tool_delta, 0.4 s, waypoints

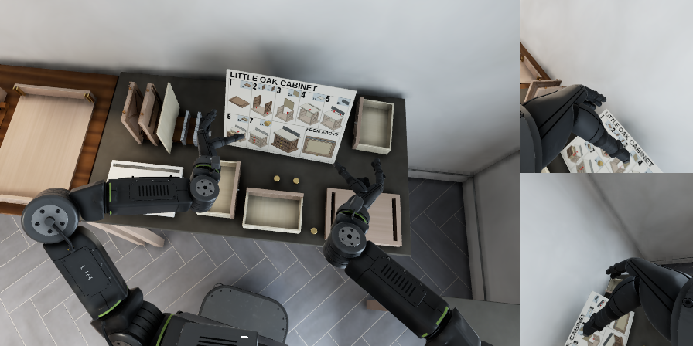R 223 723 275, -21 23 95, 95 27 15, 81, tips 13 -11 103, 20 89 104, 5 90 105, -9 33 58, -18 33 51. L -78 790 409, 66 24 71, 74 -3 -68, 81, tips 13 10 103, 18 -89 104, 3 -89 105, -11 -90 102, -24 -88 86. Base. Camera 2087, 1 94 33, 100 -1 0

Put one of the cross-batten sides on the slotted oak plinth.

R500494504500500500500t500500500i500500500m500500500r500500499l500500500 L498493498500500499500 B513573498
